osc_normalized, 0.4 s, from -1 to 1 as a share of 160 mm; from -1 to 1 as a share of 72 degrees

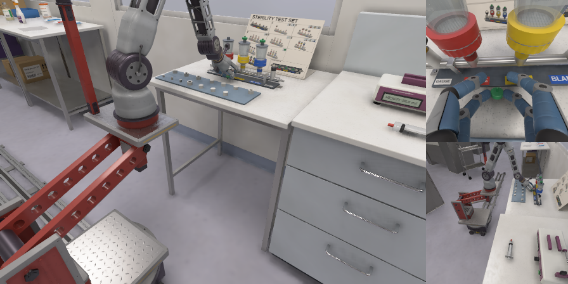R 839 -74 894, 74 4 -68, 1 -100 -5, 34, tips 19 -25 147, 18 25 147, -18 18 148, -18 -19 148. Base. Camera -243 -768 1316, 67 49 -55, 59 -80 0

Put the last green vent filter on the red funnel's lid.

[-0.140, 0.117, 0.137, 0.090, -0.039, 0.203, 0.45, 0.000, 0.000, 0.000, 0.000, 0.000, 0.000, 0.000, 0.000, 0.000, 0.000, 0.000, 0.000, 0.000, 0.000, 0.000]
